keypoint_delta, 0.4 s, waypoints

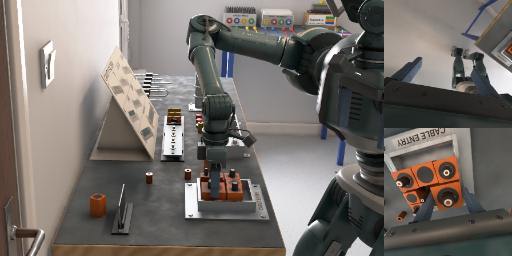R 74 634 1332, 0 100 1, 2 1 -100, 62. L 316 350 983, 0 100 0, -36 0 93, 110. Base. Camera 696, 1 34 94, 100 -3 0

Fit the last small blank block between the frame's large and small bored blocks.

R498481500499500512500499487 L500500500
